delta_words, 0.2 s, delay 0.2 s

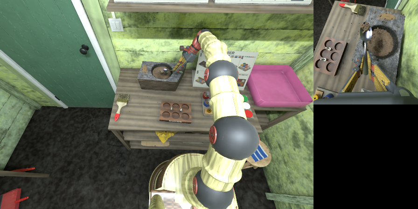R 141 718 702, -49 87 -10, -21 -1 98, 10. Base. Head 2 60. Camera 1715, 0 87 50, 100 0 0

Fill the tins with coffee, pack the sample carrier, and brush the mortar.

R right 31 down 5 near 9 tipright 1 close 10 B500500500
